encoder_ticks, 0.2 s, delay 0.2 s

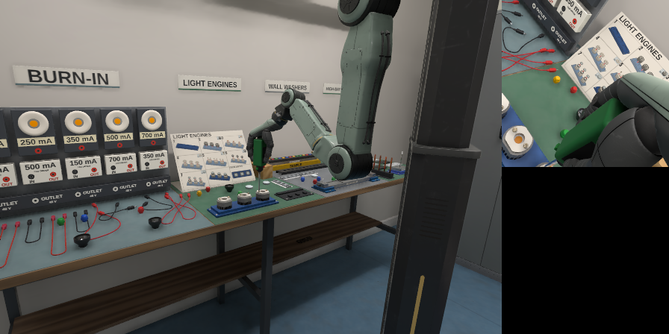R joints 37 -5 130 17 -92 -24, 449 -180 996, 0 -1 -100, 99 -13 0, 36, tips 24 28 148, 30 84 150, 8 83 149, -14 52 68. Torso joints 750. Base. Camera -24 826 1233, 44 -86 -24, -89 -46 2
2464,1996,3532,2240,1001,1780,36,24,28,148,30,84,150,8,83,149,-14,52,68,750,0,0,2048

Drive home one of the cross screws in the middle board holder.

2483,2015,3526,2287,965,1718,21,27,55,141,29,71,147,7,71,145,-14,52,68,750,0,0,2048
